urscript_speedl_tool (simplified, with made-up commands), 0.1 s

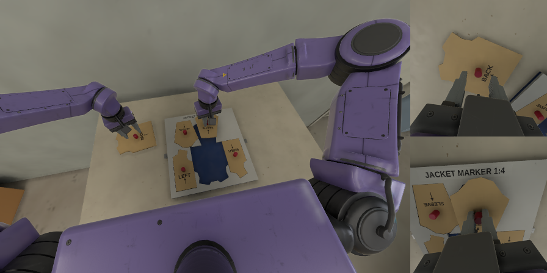R 10 519 349, 0 100 1, 95 0 33, 16. L -315 528 302, 0 100 1, 85 -1 52, 45. Base. Head -11 62. Camera 584, 0 88 47, 100 0 0

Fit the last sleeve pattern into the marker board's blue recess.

right: speedl(in_tool([-0.008, -0.006, 0.023, -0.01, -0.02, -0.14]), a=5)
right: rq_move(255)
left: speedl(in_tool([0.000, 0.000, 0.000, 0.00, 0.00, 0.00]), a=5)
left: rq_move(132)
set_base([0.000, 0.000, 0.00])
set_head([0.00, 0.00])
